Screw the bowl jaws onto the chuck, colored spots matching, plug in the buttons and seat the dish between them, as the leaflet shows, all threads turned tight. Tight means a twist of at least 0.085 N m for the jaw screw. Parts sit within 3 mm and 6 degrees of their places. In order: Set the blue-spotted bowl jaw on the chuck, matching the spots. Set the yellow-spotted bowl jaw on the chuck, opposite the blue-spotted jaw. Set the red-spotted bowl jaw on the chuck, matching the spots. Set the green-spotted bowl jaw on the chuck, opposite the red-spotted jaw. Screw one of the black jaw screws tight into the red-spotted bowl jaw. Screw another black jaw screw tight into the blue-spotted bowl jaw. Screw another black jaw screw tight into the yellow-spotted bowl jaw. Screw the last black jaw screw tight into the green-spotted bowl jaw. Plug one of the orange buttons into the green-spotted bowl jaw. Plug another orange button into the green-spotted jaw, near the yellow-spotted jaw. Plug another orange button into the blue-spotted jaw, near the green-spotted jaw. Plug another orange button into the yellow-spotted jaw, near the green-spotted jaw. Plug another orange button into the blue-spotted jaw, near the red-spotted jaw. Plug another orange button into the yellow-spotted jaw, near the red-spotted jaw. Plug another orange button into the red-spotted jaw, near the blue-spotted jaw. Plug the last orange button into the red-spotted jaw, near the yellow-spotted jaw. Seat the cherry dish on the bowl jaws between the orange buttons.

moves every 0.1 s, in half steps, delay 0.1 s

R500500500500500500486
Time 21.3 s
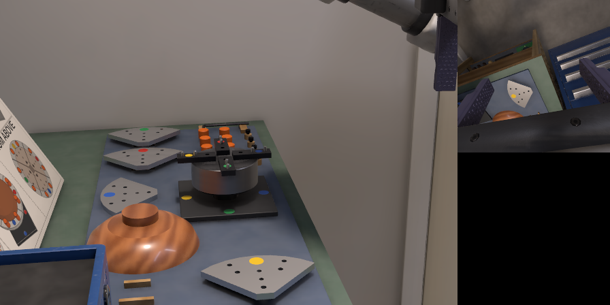C520 R552547406499600500494500400110e519515484

R494502505500502500500
R484506515500506500500
R467512532500514500500
R448520550500522500500
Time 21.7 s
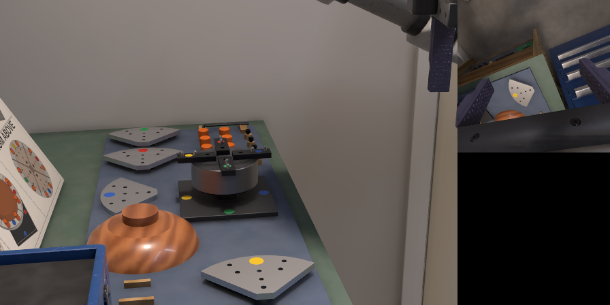C520 R550547407499600500491500400106e519515486

R430526569500530500500
R417530581500536500500
R411532587500538500500
R410534588500538500500e532508612
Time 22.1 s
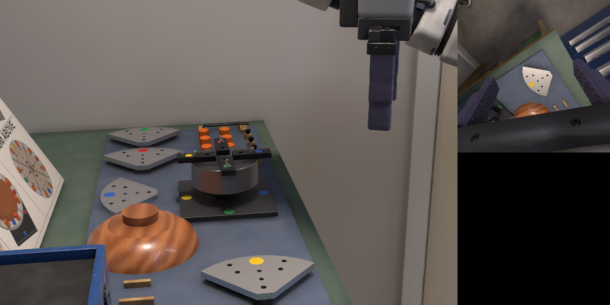C520 R536553422499600500469500405096e518521503

R410534588500538500500e542498608
R410532591501540501500
R408532589500540500500
R410534588500538500500e534522569
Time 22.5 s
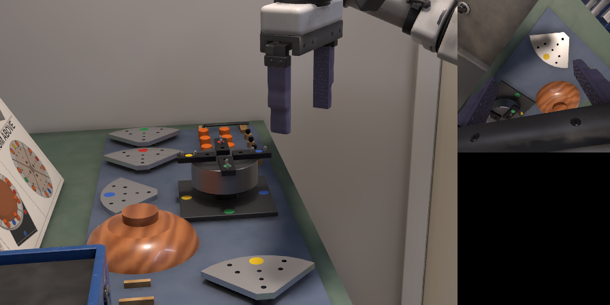C520 R517560440500600500444500417096e525523524

R410534588501538501500e544496563
R410532588501538501500e543490553
R410532588501540501500
R410534588500538500500
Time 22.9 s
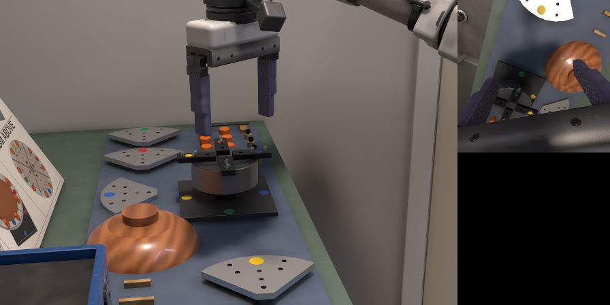C520 R499566458500600500424500435096e533525538

R411534589500538500500
R411532589501538501500
R411532589501540501500
R410534588501540501500
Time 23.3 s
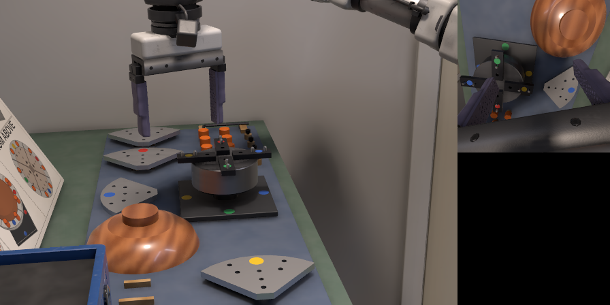C520 R481573477501600500409501458096e537529544

R413542585500538503500
R416552580500534503500
R432566565501528501500
R453580543501520501500
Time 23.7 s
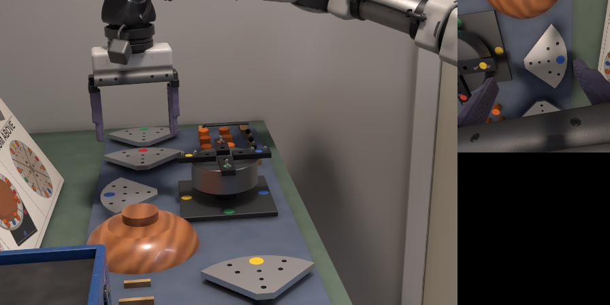C520 R464583494500600500401500484096e537534545

R475574523501510501500
R488554508
R497528500
R500512497
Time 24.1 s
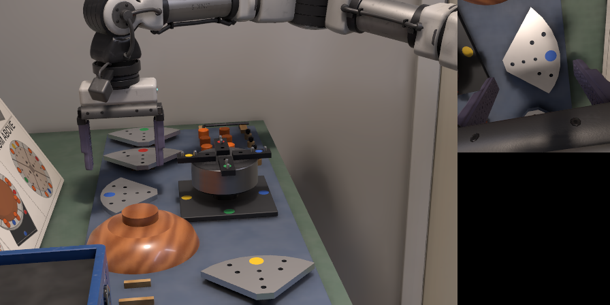C520 R459596498500600500400500490096e535541545

R500502500500502500500
hold
hold
R501506499
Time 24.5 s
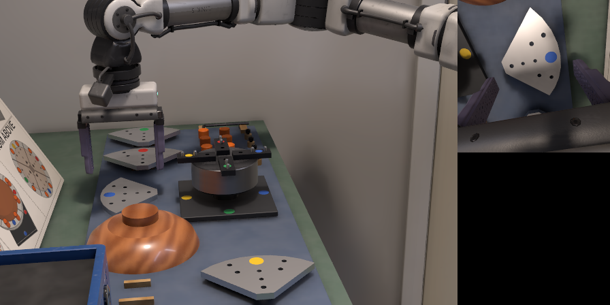C520 R459597498500600500400500491096e535541546

R503518497
R503534497
R503548497497500500500
R503548497
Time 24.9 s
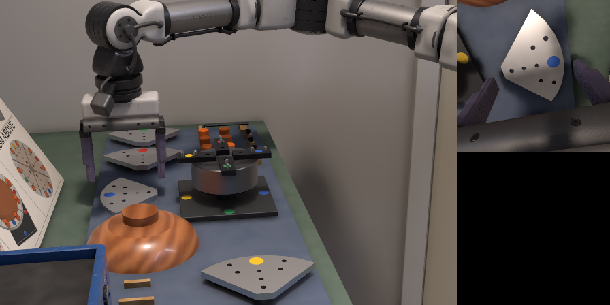C520 R459601498500600500400500491096e535543546

R501538499
R501520499
R500508500
hold
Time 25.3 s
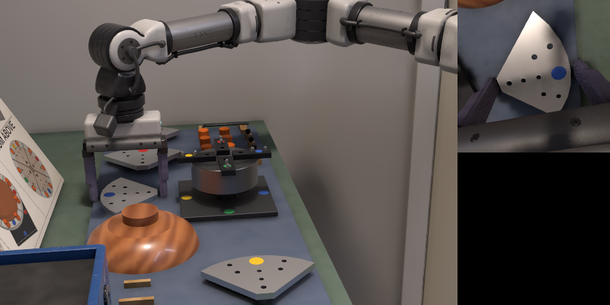C520 R460608497500600499400500491096e535547547

R500500500500500500482
hold
R500500500
hold
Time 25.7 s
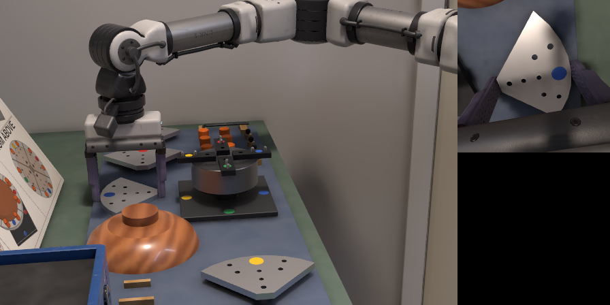C520 R460608498500600499400500491088e535547547

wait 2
R500488500
R500470500
R500440500
R503414500500506500500
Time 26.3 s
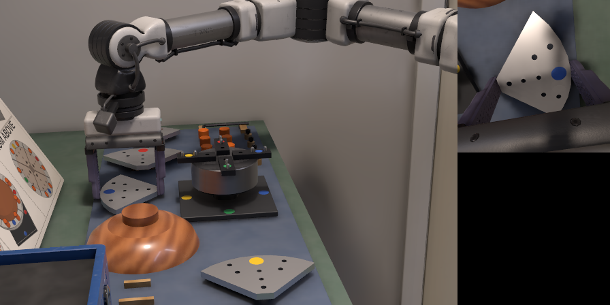C520 R460606498500600499400500491088e535546547

R517400498500528500500
R531402496500554500500
R543426496500576497500
R548454497500586497500
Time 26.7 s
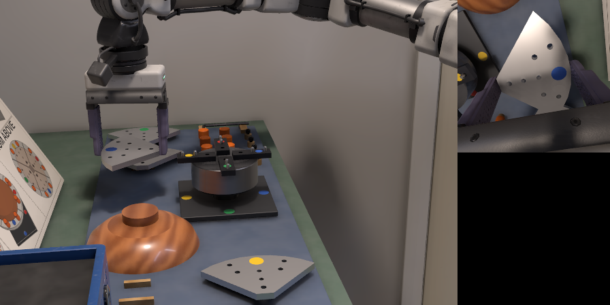C520 R463587497500600500401500510088e538536547

R551476497499590499500
R551486497500590500500
R551494497500590500500
R551498497499590499500
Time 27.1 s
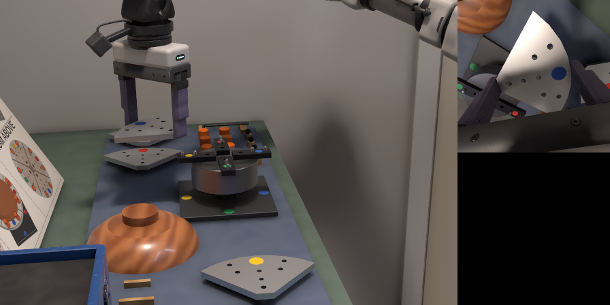C520 R473581497500600500425500566088e544529551

R553500495499592499500
R551498497499592499500e536474516
R551498497500590497500e529498520
R551498497500590497500e527506521
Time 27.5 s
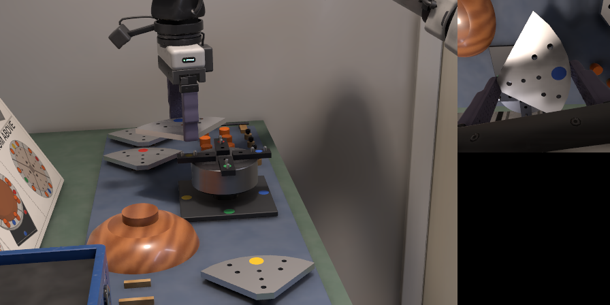C520 R484581496500600500480500598088e552523555

R551500497501590499500e529494517
R553500495500592500500e527504518
R553500495500592500500e530500518
R551500497499590499500e532492514
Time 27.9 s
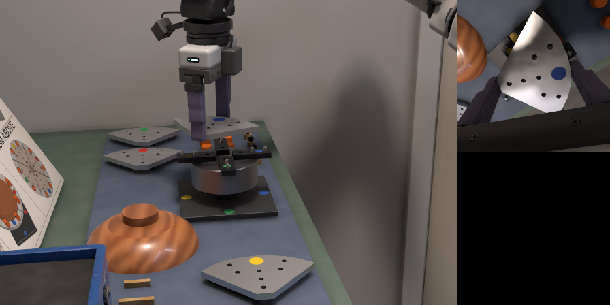C520 R494580495500600500543500590088e558523559

R551498497500590497500e529498514
R551498497499590499500e532498514
R545502496499582499500e522508512
R538504497500570497500e518510514
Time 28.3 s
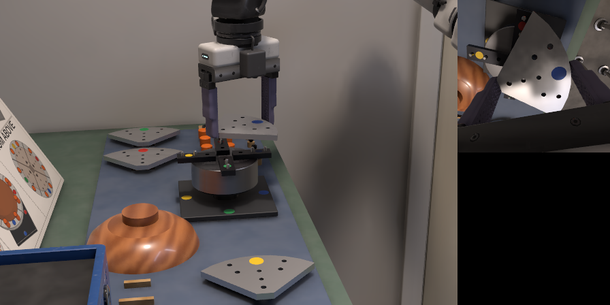C520 R505581494500600500589500546088e564523562

R527512497500548497500e509514510
R516518499500528500500
R507514499500512500500
hold
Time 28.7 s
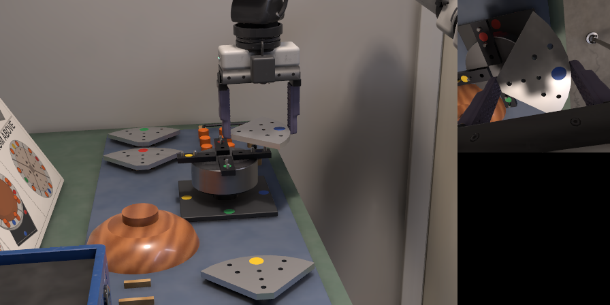C520 R511583494500600500599500511088e567525564

hold
hold
R500502500
R500506503
R500510503
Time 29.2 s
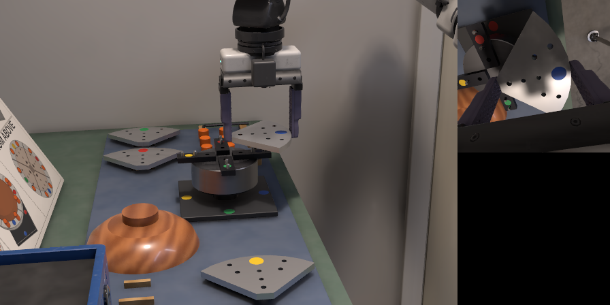C520 R511584494500600500600500509088e567525564

R500510503
R500512500
R500512500
R500510500
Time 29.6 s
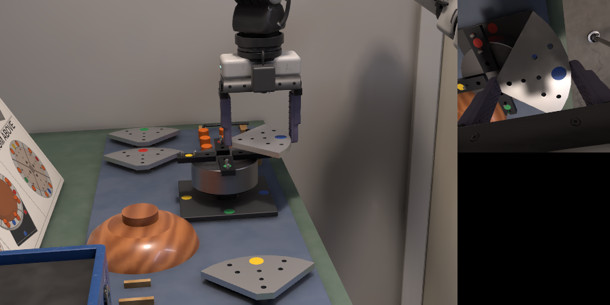C520 R511586494500600500600500509088e567526564

R500508500
R500510500
R500508500
hold
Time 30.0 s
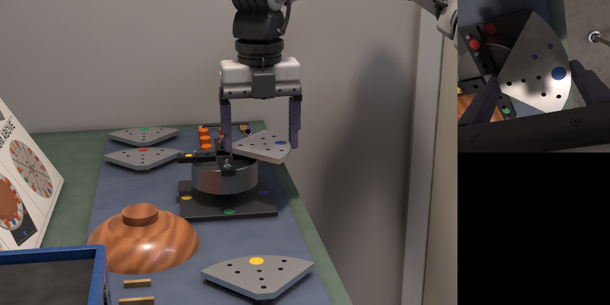C520 R511588494500600500600500509088e567527564

hold
R500502500500500500510
R500502500500500500508
hold
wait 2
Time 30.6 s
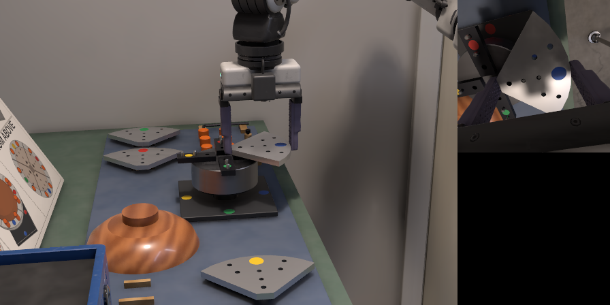C520 R511589494500600500600500509094e567527564

hold
R500496500
R500484500
R501476489500492500500
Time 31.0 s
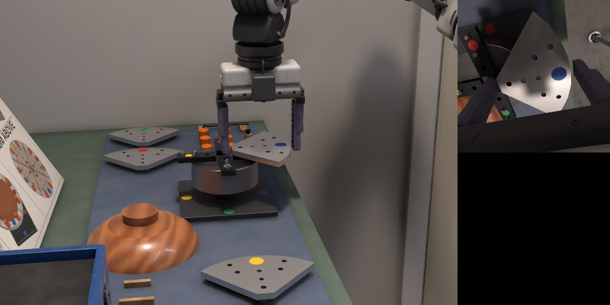C520 R511589494500600500600500509096e567527564

R499476460500472500500
R495482426500448500500
R493490398500428500500
R494498384500418500500e397512437
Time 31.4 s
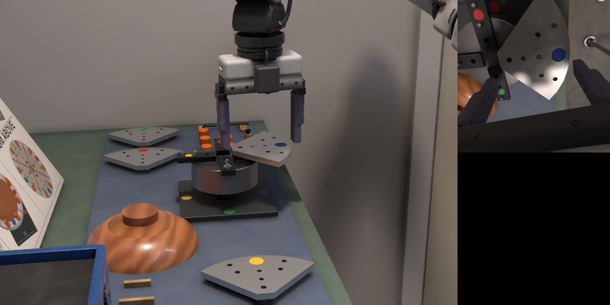C520 R511584487500600500596500528096e561525561

R494500378500414500500e394516426
R494500378500412500500e399518419
R494500378499412501500
R494502378499414501500
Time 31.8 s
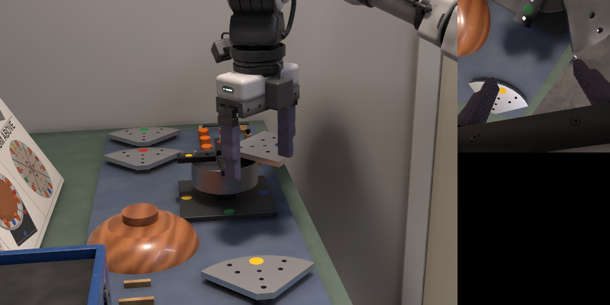C520 R509584462501600501563499578096e540528546

R494508378499414501500
R494522389500422500500
R495546418500442500500
R498558450499464501500
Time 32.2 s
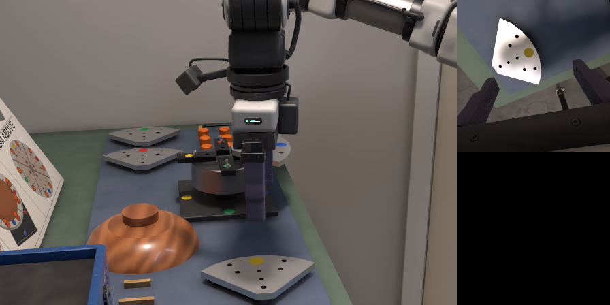C520 R508586438500600501508499600096e523531526

R498552477497484500500
R499532493499494501500
R499514499
R500504500
